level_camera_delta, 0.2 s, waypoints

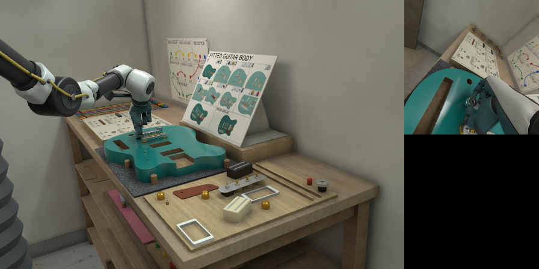R -249 366 1223, 0 100 1, -31 -1 95, 8, tips 18 31 107, 18 63 108, 7 45 69, -10 42 62, -22 41 56. Base. Camera 1272, -2 30 95, 100 7 0

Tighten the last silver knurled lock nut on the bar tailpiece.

R499500500500500500504t502497499i499505500m500500500r500500500l500500500 B500500500
